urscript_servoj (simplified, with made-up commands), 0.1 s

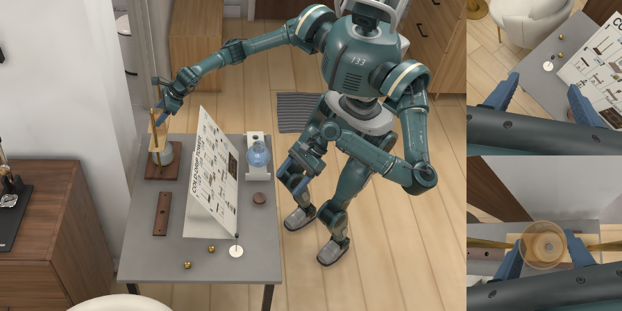R joints 60 37 -45 72 -148 80 47, 667 -363 252, 52 -26 -81, -44 -90 0, 57. L joints 63 49 -55 118 -132 87 52, 529 200 327, 64 -5 -77, -9 -100 0, 74. Torso joints 420. Base. Camera 1233 812 1450, -42 -53 -74, -80 61 2
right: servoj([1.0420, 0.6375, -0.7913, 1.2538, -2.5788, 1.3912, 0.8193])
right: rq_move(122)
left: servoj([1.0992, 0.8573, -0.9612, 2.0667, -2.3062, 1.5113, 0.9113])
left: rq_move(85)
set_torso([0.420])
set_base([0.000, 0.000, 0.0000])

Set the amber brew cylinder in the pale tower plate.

right: servoj([1.0405, 0.6373, -0.7917, 1.2527, -2.5792, 1.3890, 0.8195])
right: rq_move(78)
set_base([0.000, 0.000, -0.0003])
